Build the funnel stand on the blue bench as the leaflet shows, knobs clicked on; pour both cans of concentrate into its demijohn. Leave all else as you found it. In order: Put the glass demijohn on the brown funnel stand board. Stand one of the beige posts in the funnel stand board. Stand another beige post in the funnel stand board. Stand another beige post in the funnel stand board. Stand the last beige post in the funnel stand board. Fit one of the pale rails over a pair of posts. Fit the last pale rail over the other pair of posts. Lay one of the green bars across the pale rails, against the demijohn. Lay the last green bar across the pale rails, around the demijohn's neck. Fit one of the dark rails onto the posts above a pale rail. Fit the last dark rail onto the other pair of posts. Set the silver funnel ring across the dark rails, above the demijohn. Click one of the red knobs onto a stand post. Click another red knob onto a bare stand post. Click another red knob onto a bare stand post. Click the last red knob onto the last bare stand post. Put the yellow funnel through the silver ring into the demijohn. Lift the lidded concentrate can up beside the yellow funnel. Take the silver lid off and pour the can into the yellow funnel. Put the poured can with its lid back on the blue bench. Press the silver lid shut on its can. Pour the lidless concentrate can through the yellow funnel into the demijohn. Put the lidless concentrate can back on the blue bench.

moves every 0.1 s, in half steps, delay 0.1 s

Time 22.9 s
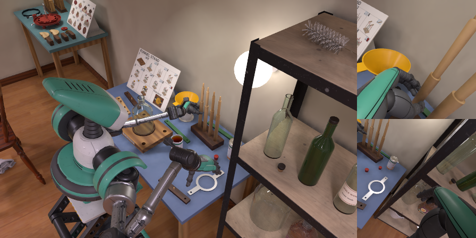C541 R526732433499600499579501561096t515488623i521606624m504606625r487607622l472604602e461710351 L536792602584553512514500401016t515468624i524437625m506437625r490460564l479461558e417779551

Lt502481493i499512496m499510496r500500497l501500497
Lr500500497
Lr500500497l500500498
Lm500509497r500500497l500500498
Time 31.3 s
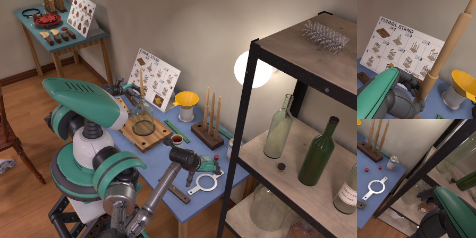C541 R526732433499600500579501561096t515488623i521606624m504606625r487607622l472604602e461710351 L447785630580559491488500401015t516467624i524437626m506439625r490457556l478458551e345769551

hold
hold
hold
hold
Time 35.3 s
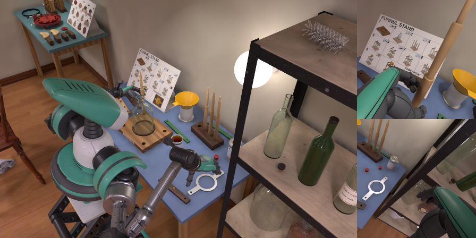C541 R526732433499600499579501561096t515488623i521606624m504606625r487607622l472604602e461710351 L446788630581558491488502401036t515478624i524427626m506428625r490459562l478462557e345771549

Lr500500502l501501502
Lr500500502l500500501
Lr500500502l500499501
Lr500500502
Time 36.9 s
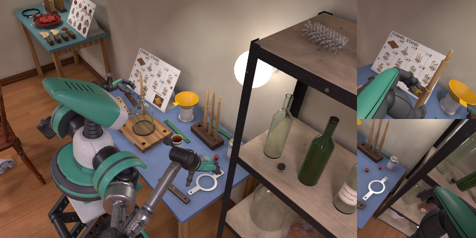C541 R526732433499600499579501561096t515488623i521606624m504606625r487607622l472604602e462710351 L436766621585553500497505400036t515479624i524427626m506428625r490460566l478461559e338773539

L568430433502488491500e526516515
L585442440502490491500e537510537
L598456447502492491500e549506554
L605470453501492493500
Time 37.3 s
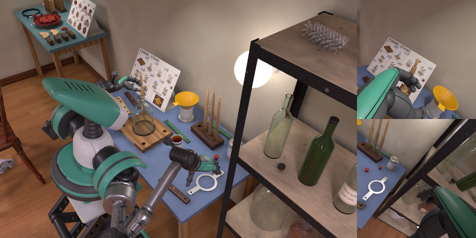C541 R526732433499600499579501561096t515488623i521606624m504606625r487607622l472604602e461710351 L455753607588547508506507400037t515479624i524427626m506427625r490460566l478461559e346775545

L612484461501492496500
L614492468501492496500
L615504473500494497500
L614514475497494498500
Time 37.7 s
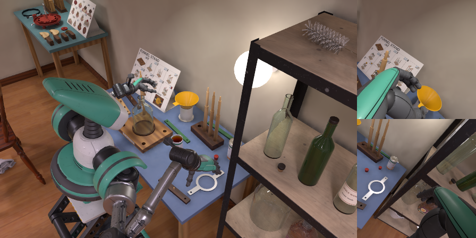C541 R526732433499600499579501561096t515488623i521606624m504606625r487607622l472604602e461710351 L475752602588546513511507401037t515479624i524427626m506427625r490460566l478461559e364777557

L615522476
L617526477498496499500
L616532479499498502500
L614538478498498503500e604510488
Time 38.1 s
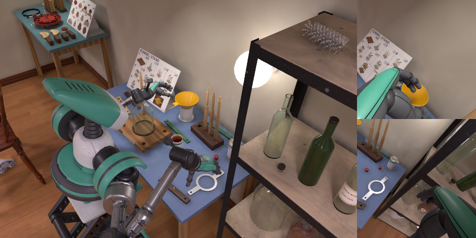C541 R526732433499600499579501561096t515488623i521606624m504606625r487607622l472604602e461710351 L499757598588546515514505401037t515479624i524427626m506427625r490460566l478461559e387782558

L610544477496498505500e598504483
L608548476496500505500e593500476
L605552476495500506500e588498472
L600554477495500506500e582492473
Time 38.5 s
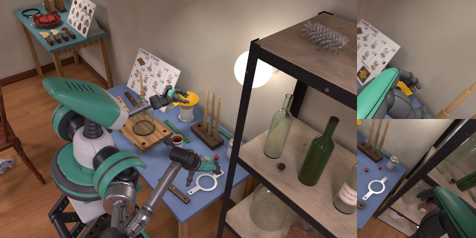C541 R526732433499600499579501561096t515488623i521606624m504606625r487607622l472604602e461710351 L521765593586549515515504401037t515479624i524427626m506427625r490460566l478461559e406781554

L582550480495500506500
L560538486496502505500
L531524493
hold
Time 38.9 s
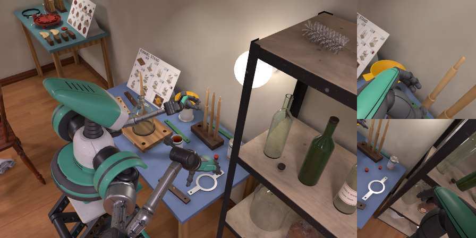C541 R526732433499600499579501561096t515488623i521606624m504606625r487607622l472604602e461710351 L533773590584552513514502401037t515479624i524427626m506427625r490460566l478461559e417780550

hold
hold
hold
hold
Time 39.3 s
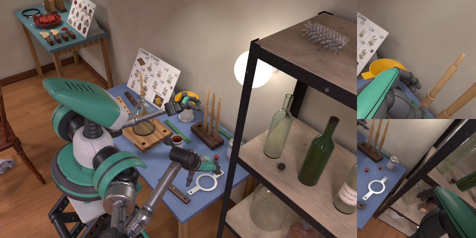C541 R526732433499600499579501561096t515488623i521606624m504606625r487607622l472604602e461710351 L533773590584552513514502401037t515479624i524427626m506427625r490460566l478461559e417780550

L513510503497500500500
L526518505
L536522506e526482503
L538522504t500497500i500505499m500503500e524476511
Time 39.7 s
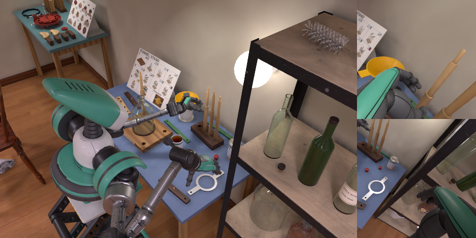C541 R526732433499600499579501561096t515488623i521606624m504606625r487607622l472604602e461710351 L538776591584552512514501401037t515479624i524427626m506427625r490460566l478461559e420778550

L532520505t500491500i500510499m500508500e521478509
L525516504t500488500i500513500m500512500
L513508503t500489500i500507500m500512500
L504502501t501495499i499502499m500502499
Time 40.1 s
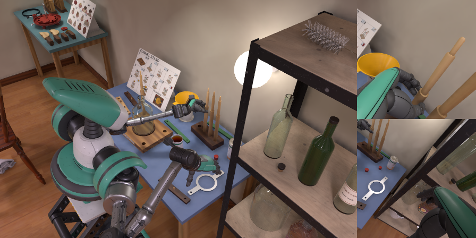C541 R526732433499600499579501561096t515488623i521606624m504606625r487607622l472604602e461710351 L543780592584552512514501401018t515470625i525437626m507438626r490460566l478461559e424775550

Lt501489496i498505498m499502498r500500498l501500498
Lt502481493i498509497m499506496r500500497
Li498510496m500508496r500500497l501499497
Lt502482494i498513496m500510496r500500497
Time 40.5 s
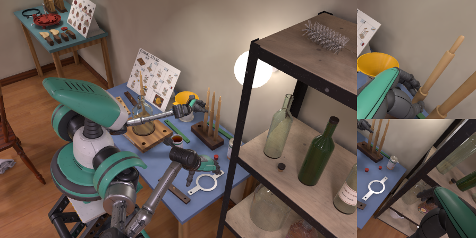C541 R526732433499600499579501561096t515488623i521606624m504606625r487607622l472604602e461710351 L543780592584552512514501401016t515468624i524437625m506437624r490460563l479460557e424775550

Lm500509497r500500497l500500498
Lr500500497l500500498
Lr500500497l500500498
L500490500
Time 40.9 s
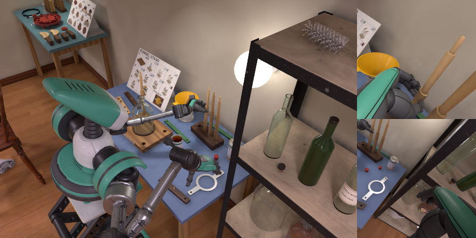C541 R526732433499600499579501561096t515488623i521606624m504606625r487607622l472604602e461710351 L543780592584552512514501401015t515468624i524438625m507438625r490460559l479460554e424775550

L500472500t502481493i498511496r500499497l500499498e502486514
L498450499e506480518
L496438499500498500500e509480515
L484432498500492500500r500499499l500499499e508486509
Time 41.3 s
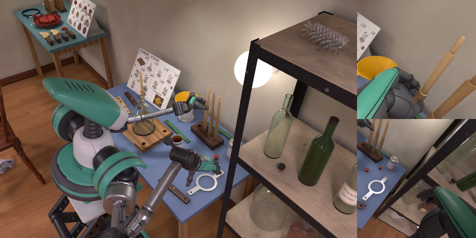C541 R526732433499600499579501561096t515488623i521606624m504606625r487607622l472604602e461710351 L543770592584552513515501401015t515468624i523438625m507438625r490459557l478459552e424772553

L463428499501482498500e503492505
L434430499500472497500e492502504
L410442498500464497500t502481494r499499499e482512504
L394460498500462497500e473518505
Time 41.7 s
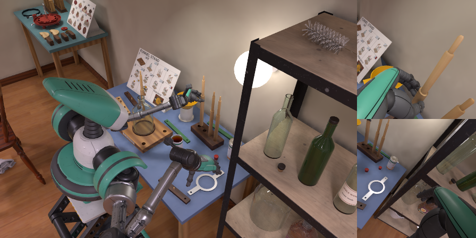C541 R526732433499600499579501561096t515488623i521606624m504606625r487607622l472604602e461710351 L531758592582551527531500405015t515468624i523438625m507438625r490458556l478458551e423772554

L386474499500460497500e466520504
L383486500498460499500e465520503
L383498497499460502500e464522500
L385512494499460502500
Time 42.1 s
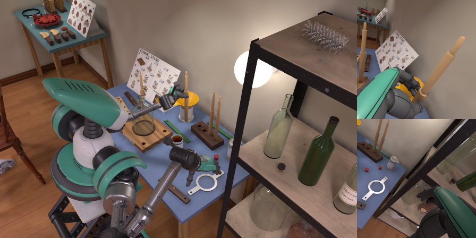C541 R526732433499600499579501561096t515488623i521606624m504606625r487607622l472604602e462710351 L505755592570551550558500418015t514468624i523438625m507438625r490458556l478458551e416777555

L388522491499458502500e467540471
L397536488499460502500e474554442
L416552487499462502500e481562421
L441560491499470502500e483550428
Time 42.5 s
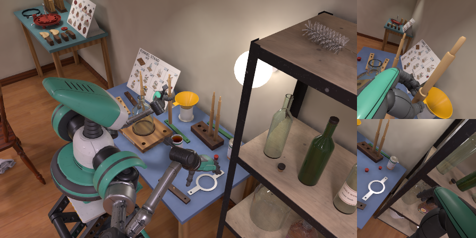C541 R526732433499600499579501561096t515488623i521606624m504606625r487607622l472604602e461710351 L485763590555552565576499436015t514468624i523438625m507438625r490458556l478458551e410786545

L468560495500482503500
L488544499
L497524500
L500506500500498500500
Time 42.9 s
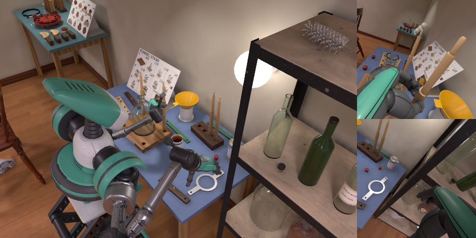C541 R526732433499600499579501561096t515488623i521606624m504606625r487607622l472604602e461710351 L483770590552552568580500439015t514468624i523438625m507438625r490458556l478458551e406791539

hold
hold
hold
L500502497
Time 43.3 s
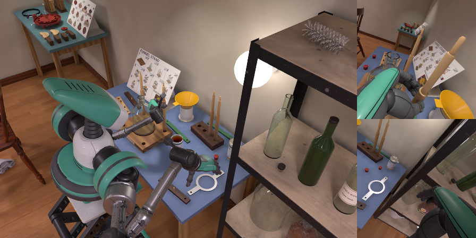C541 R526732433499600499579501561096t515488623i521606624m504606625r487607622l472604602e461710351 L483770590551552568580500440015t514468624i523438625m507438625r490458556l478458551e407791539

L501506496
L502508494
L504508495
L502508497
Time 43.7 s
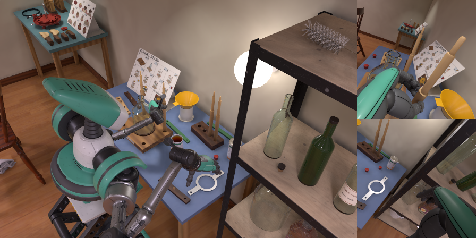C541 R526732433499600499579501561096t515488623i521606624m504606625r487607622l472604602e461710351 L483772589551552568580500440015t514468624i523438625m507438625r490458556l478458551e406791538

L501508498
L500506497
L500506497
L500506500
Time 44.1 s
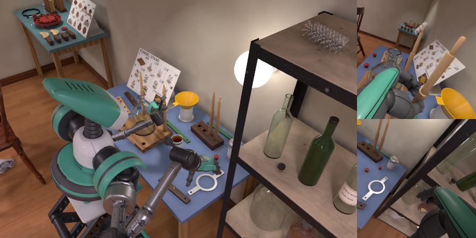C541 R526732433499600499579501561096t515488623i521606624m504606625r487607622l472604602e461710351 L483774589551552568580500440015t514468624i523438625m507438625r490458556l478458551e406791538

L499508502
L499508502
L500508500
L499506502498500499500
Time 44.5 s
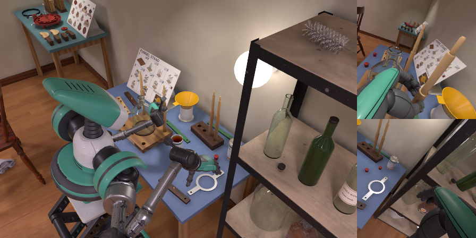C541 R526732433499600499579501561096t515488623i521606624m504606625r487607622l472604602e461710351 L483775589551552568580500440015t514468624i523438625m507438625r490458556l478458551e405792537

L499508502
L499508502
L499510502
L498510503498500499500
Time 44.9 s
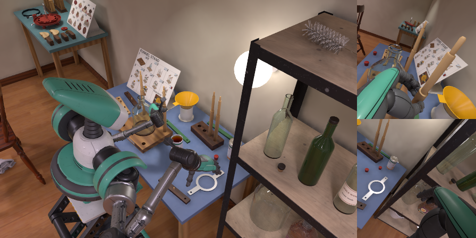C541 R526732433499600499579501561096t515488623i521606624m504606625r487607622l472604602e461710351 L483777589551552568580500440015t514468624i523438625m507438625r490458556l478458551e404792537

L498510503
L498510503497500500500
L499510502
hold
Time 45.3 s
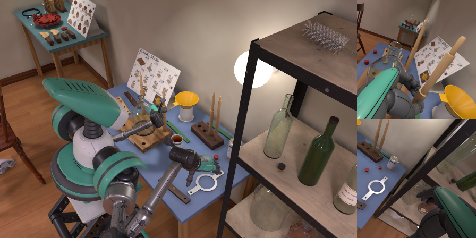C541 R526732433499600499579501561096t515488623i521606624m504606625r487607622l472604602e461710351 L483779590551553567580498440015t514468624i523438625m507438625r490458556l478458551e404793536

L500504500
L500500500
hold
hold
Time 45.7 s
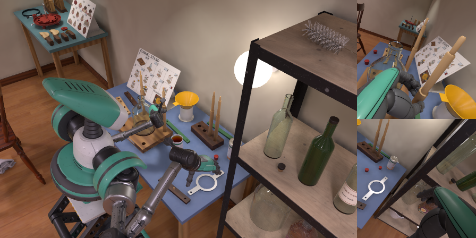C541 R526732433499600499579501561096t515488623i521606624m504606625r487607622l472604602e461710351 L483779590551553567580499440015t515468624i523438625m507438625r490458556l478458551e404793536

hold
hold
hold
L502498501t501490497i500505498m499504498
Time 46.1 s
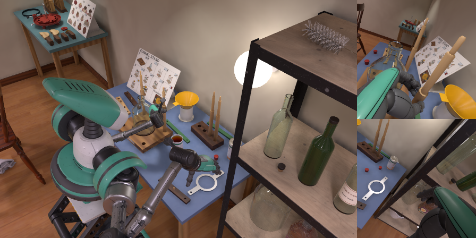C541 R526732433499600499579501561096t515488623i521606624m504606625r487607622l472604602e461710351 L483779590551553567580499440015t515468624i523438625m507438625r490458556l478458551e404793536

Lt499500500i500501500m500501500
L500498500t500501500i500499500m500499500
Lt500501500i499498500m500498500
Lt500501500i500498500m500497500
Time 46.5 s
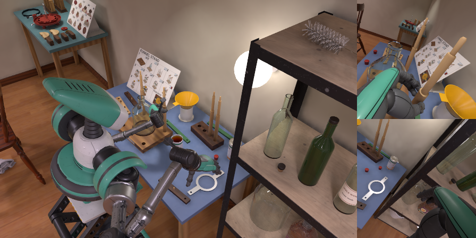C541 R526732433499600499579501561096t515488623i521606624m504606625r487607622l472604602e461710351 L483779590551553567580498440019t514471624i523436625m506436625r490458556l478458551e404793536

Lt500502500i500497500m500497500
Lt501508500i500493500m500493500r500500503l501502502
Lr500501504l500501503
Lm500495500r500502507l501502505
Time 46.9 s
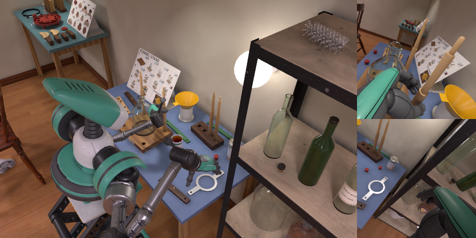C541 R526732433499600499579501561096t515488623i521606624m504606625r487607622l472604602e461710351 L483779590551553567580498440034t515478624i523429625m506429625r490459559l478459554e404793536

Ll500501504
L493494492r500501504l500500503
L483482479l500500502
L476472463501504498500r500500502
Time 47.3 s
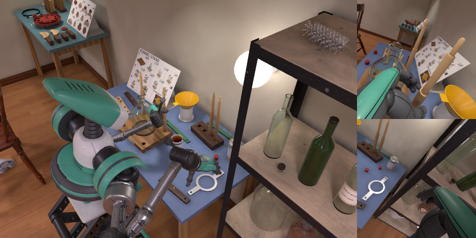C541 R526732433499600499579501561096t515488623i521606624m504606625r487607622l472604602e461710351 L481777587552553567580498440036t515479624i523428625m506428625r490460564l478460558e403793536

L478466450501510498500l501500501
L496468443503518500500l501500501
L526474441504526498500e498500499
L555486449505532497500t500501500i501498500m500499500
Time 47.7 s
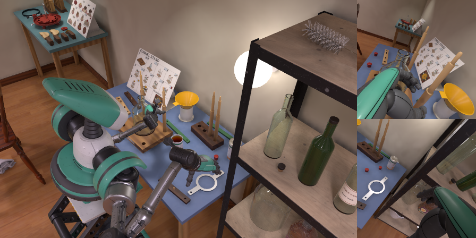C541 R525732433499600499579501561096t515488623i521606624m504606625r487607622l472604602e461710351 L481772577559552562572499431036t515479624i523428625m506428625r490460566l479460559e401794534

L575500462505536497500
L587516480506538499500
L589528496503540500500
L589536509503540500500e500492523
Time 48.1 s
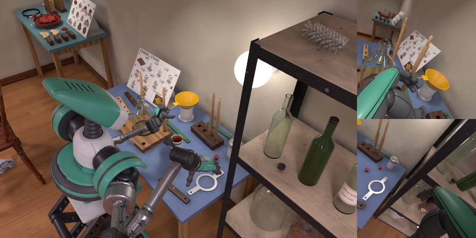C541 R526732433499600499579501561096t515488623i521606624m504606625r487607622l472604602e461710351 L498774571574549546553501415038t515480624i524426625m506427625r490460566l479460559e403793535

L588542521504540498500e497488530
L585546528502540497500e497486533
L582548531501540498500e498484532
L580550535500540500500e503482535
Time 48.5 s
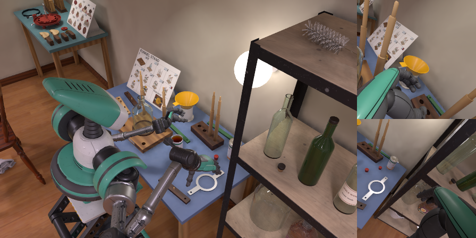C541 R526732433499600499579501561096t515488623i521606624m504606625r487607622l472604602e461710351 L516783575584548526528502404038t515480624i524426625m506427625r490460566l479460559e403791541

L578550536500540500500
L577552538498540499500
L578552533498540499500
L569546529498534499500
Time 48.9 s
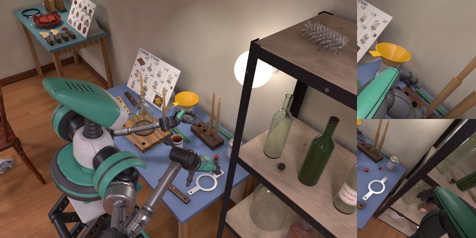C541 R526732433499600499579501561096t515488623i521606624m504606625r487607622l472604602e461710351 L535794582588547499498502400038t515480624i524426625m506427625r490460566l479460559e407786547

L554536519498526499500
L534522509498516499500
L515508504498508499500
hold
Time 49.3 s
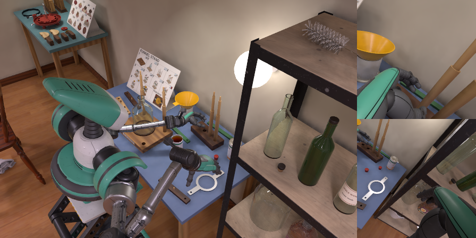C541 R526732433499600499579501561096t515488623i521606624m504606625r487607622l472604602e461710351 L541798583588546490488501401038t515480624i524426625m506427625r490460566l479460559e412783549

L499500502
hold
L503502500
L513506500
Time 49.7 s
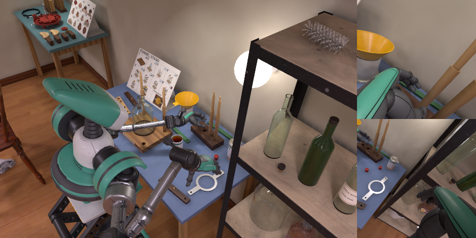C541 R526732433499600499579501561096t515488623i521606624m504606625r487607622l472604602e461710351 L541798583588547490488500401038t515480624i524426625m506427625r490460566l479460559e412783549

L527514498e527490495
L535518497
L535518497t500497500i500502500m500502500
L531518496t500492500i500508500m500508500
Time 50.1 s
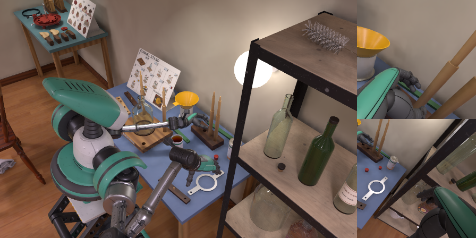C541 R526732433499600499579501561096t515488623i521606624m504606625r487607622l472604602e461710351 L548802583588546489488500401035t515478624i524428625m506428625r490460566l479460559e418781547

L525512497t500488500i500512500m500511500
L514508498t500489500i500512500m500512500
L506502499t500498500i499501500m500501500
Lt501492497i499502498m500502498r500499499l500500499
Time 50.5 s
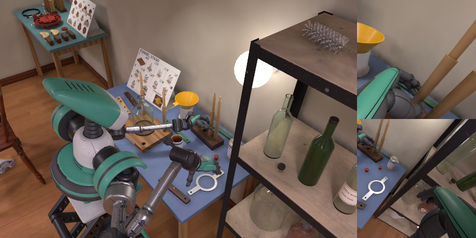C541 R526732433499600499579501561096t515488623i521606624m504606625r487607622l472604602e461710351 L550803582588546490488501401019t515471625i524437626m506437626r490460566l479460559e422780546

L500500500t502483494i498506497m499506496r500500497l500500497
Lt502481493i499509497m499509496
Lt501483494r500500497l501499498
Lt501483494i499510497m500510496r500500497l501499498
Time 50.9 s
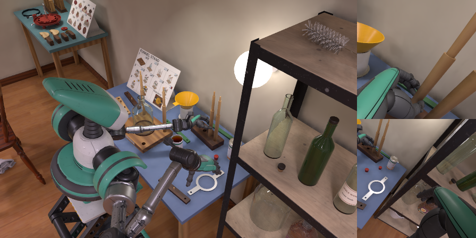C541 R526732433499600499579501561096t515488623i521606624m504606625r487607622l472604602e461710351 L550803583588547490488500401016t515468623i524437625m506436624r490460562l479460556e422780545

Ll501499498
Lr500500497l500500498
L500488500
L500470500m499509497r500499497l500500498
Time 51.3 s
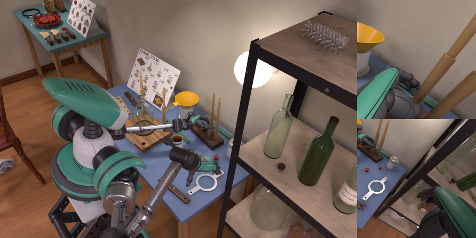C541 R526732433499600499579501561096t515488623i521606624m504606625r487607622l472604602e461710351 L550802582588547490488500401016t515468623i524437625m506437624r490460559l478460553e422780546

L498450499
L498438499
L492424497502502501500r500499499l500499499e492486527
L483408492e485484532
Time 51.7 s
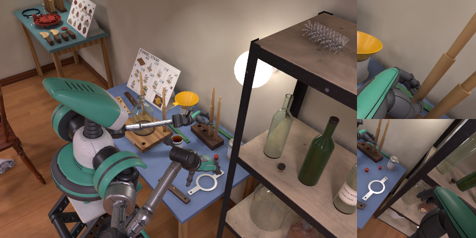C541 R526732433499600499579501561096t515488623i521606624m504606625r487607622l472604602e461710351 L549789582588547489488501401016t515468623i524437625m506437625r490459557l478459552e421778549

L468398485503502502500e478486534
L456396478500504503500r500499499e472490532
L444398474500504503500e467492532
L435402472500506503500e464490533
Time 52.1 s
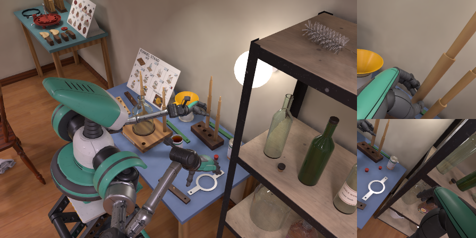C541 R526732433499600499579501561096t515488623i521606624m504606625r487607622l472604602e462710351 L540768577587549488486501401016t515468623i524437625m506437625r490458556l478458551e415776555

L429406474502506501500e460488532
L423410475502506501500e460488532
L417416476500508503500e457486532
L413420478500508503500e454484533
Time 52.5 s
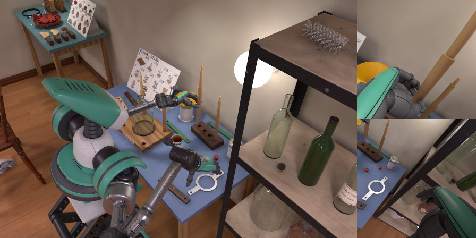C541 R526733433499600499579501561096t515488623i521606624m504606625r487607622l472604602e462710351 L527753573586550485482502402016t515468623i524437625m506437625r490458556l478458551e407774562

L408422481500508503500
L404428483500510503500
L400434488500510503500
L397440492499510502500
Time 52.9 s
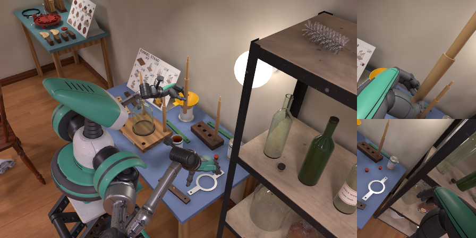C541 R526732433499600500579501561096t515488623i521606624m504606625r487607622l472604602e462710351 L507738569584551481476502403016t515468623i524437625m506437625r490458556l478458551e397770567

L393448500499512502500e416476523
L388456506499512502500
L386466512499512502500
L384476518499514502500
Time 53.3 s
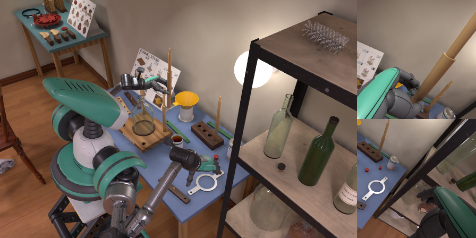C541 R526732433499600500579501561096t515488623i521606624m504606625r487607622l472604602e461710351 L482729569581551473468501405016t515468623i524437625m506437625r490458556l478458551e378766570

L385488527500516500500e403520462
L386502532500516500500e425546441
L389518540499514502500e448562426
L393530546499514502500e467560423
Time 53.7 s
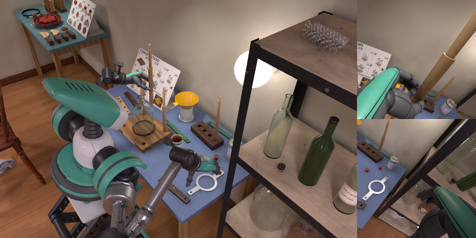C541 R526732433499600500579501561096t515488623i521606624m504606625r487607622l472604602e461710351 L462729574579551466459501409016t515468623i524437625m506437625r490458556l478458551e362774560

L398544552499516502500
L404556554499518502500
L413566556497518500500
L420574557497518500500m500510496r499499499
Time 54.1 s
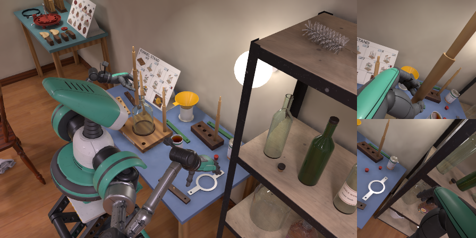C541 R526732433499600500579501561096t515488623i521606624m504606625r487607622l472604602e461710351 L441741585573551455447501415016t515468623i524437625m506437625r490458556l478458551e359783546

L426582556497518500500
L432586554498520499500
L439592551498520499500
L445598548498522499500
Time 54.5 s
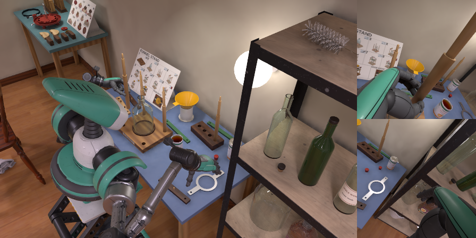C541 R526732433499600500579501561096t515488623i521606624m504606625r487607622l472604602e461710351 L429757595568549446438501422016t515468623i524437625m506437625r489457556l478458551e358786539

L453602544497522500500
L459604539498522499500
L468606534498522499500
L477606526498520499500
